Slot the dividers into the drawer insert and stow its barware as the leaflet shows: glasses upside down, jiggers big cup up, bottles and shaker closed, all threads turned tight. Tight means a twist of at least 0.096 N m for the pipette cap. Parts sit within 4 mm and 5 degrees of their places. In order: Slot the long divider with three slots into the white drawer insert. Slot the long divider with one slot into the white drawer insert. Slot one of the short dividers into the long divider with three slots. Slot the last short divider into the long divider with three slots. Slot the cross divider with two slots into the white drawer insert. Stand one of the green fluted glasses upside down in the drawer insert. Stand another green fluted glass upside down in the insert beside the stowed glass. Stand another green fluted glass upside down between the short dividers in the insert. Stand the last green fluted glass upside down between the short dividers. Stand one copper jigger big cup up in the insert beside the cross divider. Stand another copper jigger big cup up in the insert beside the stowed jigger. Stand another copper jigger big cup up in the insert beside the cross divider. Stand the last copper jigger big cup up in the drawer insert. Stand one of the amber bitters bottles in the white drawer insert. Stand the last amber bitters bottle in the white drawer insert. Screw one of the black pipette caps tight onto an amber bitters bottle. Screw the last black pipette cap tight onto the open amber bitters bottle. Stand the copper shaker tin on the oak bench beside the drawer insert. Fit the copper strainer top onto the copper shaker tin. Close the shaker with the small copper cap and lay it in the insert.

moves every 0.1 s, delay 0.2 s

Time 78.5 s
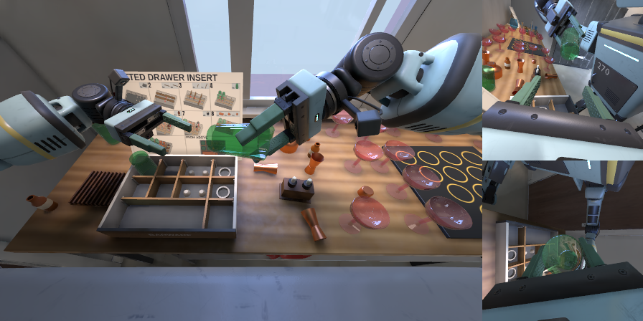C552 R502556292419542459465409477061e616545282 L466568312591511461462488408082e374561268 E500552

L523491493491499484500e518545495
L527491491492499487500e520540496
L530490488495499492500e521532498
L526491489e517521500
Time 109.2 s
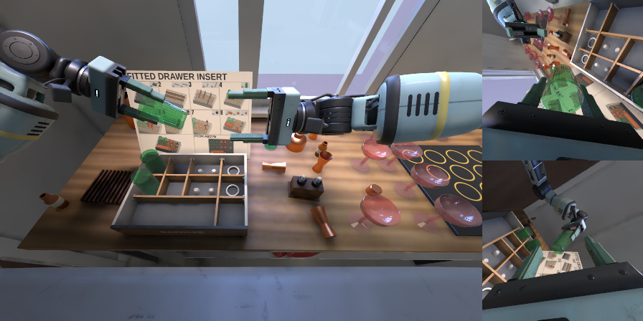C552 R493559317400500498500403526082e610528283 L452565332587550503450587496061e376570267 E500552

L530493483501502481500
L530494483501501482500
L528494484501501483500
L524494486502501484500
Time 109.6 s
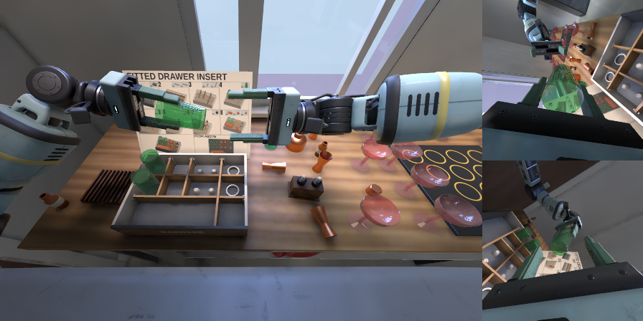C552 R493559317400500498500403526082e610528283 L466562325597523501477597498061e377581263 E500552

L516496491501501489500
L508498495500501495500
hold
L501500500
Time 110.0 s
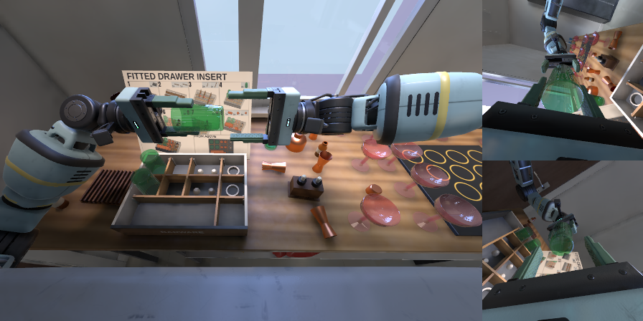C552 R493559317400500498500403526082e610528283 L476559319600501501499600500061e382591260 E500552

hold
hold
hold
R489501500500501499500
R479502501500502498500
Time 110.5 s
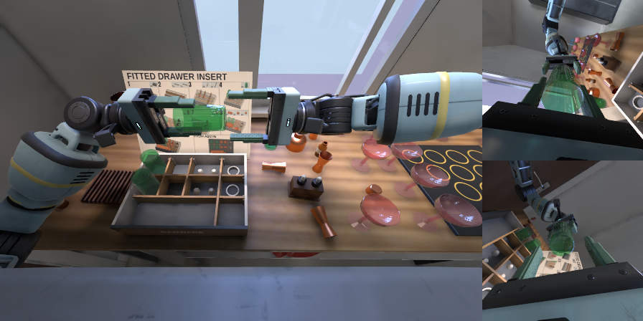C552 R493559317400500498500403526082e610528283 L477559319600500500500600500061e383592260 E500552

R477502501
R481501501
R486500500500501500500
R491500500
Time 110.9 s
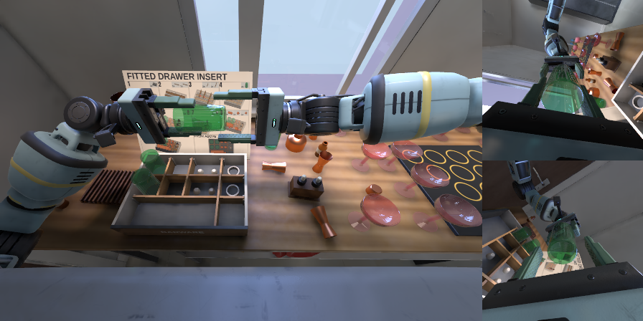C552 R484559318400502500498403526082e605530287 L477559319600500500500600500061e383592261 E500552

R494500500
R496500500
R498500500
hold
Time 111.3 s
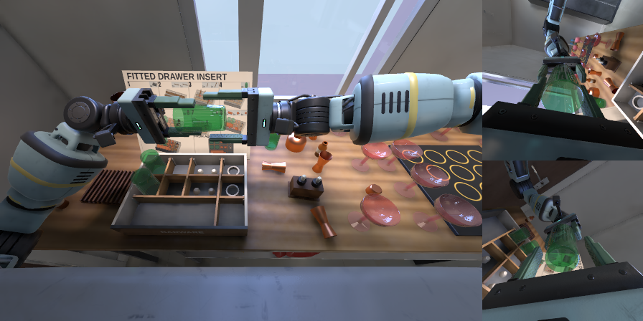C552 R481559318400501500499403526082e603532289 L477559319600500500500600500061e383592261 E500552

hold
R500500500500500500460
R500500500500500500460
R500500500500500500460
R500501500500500500460
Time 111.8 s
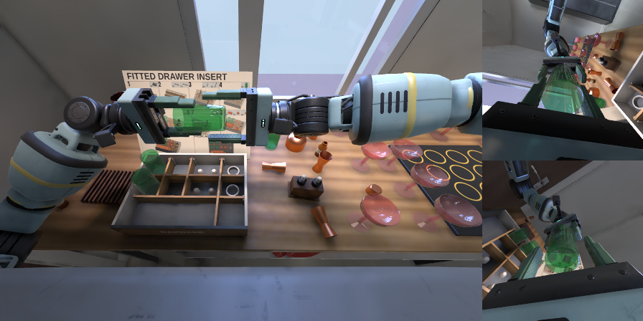C552 R481559318400501500499403526075e603532289 L477559319600500500500600500061e383592261 E500552

R500500500500500500490
R500500500500500500490
R500499500500500500490
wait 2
R500500500
